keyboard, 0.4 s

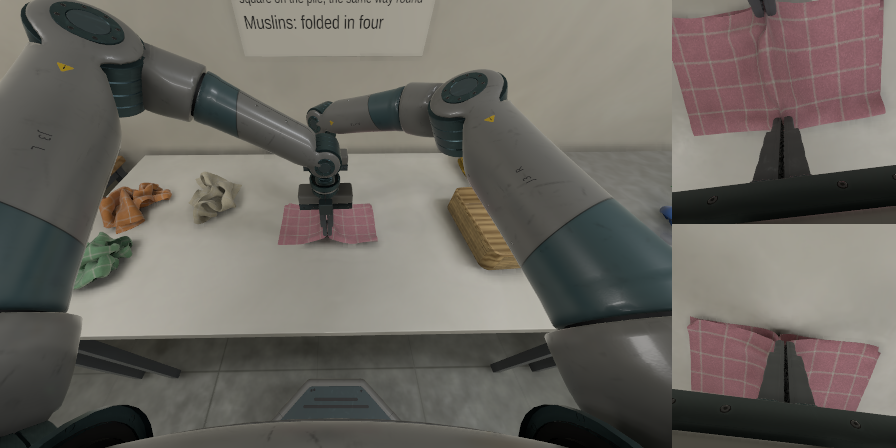R -31 525 578, 0 100 -3, 100 0 3, 2. L -25 523 430, 0 100 6, 100 0 3, 2. Base. Head 0 49. Camera 576, 0 75 66, 100 0 0

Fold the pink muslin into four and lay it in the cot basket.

R> d1 r30 s1 x2 L> r29 s1 x2
